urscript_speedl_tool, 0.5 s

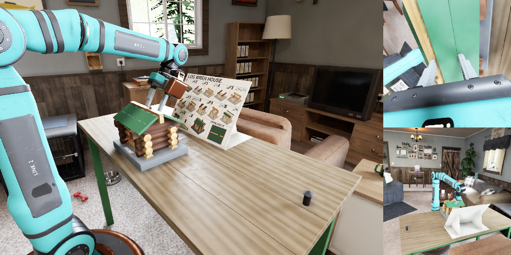R -154 221 800, -39 87 -32, 67 50 55, 49. Camera 405, -1 37 93, 100 2 0

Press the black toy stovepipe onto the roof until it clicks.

speedl(in_tool([-0.050, 0.003, -0.056, -0.05, -0.01, -0.02]), a=5)
rq_move(141)
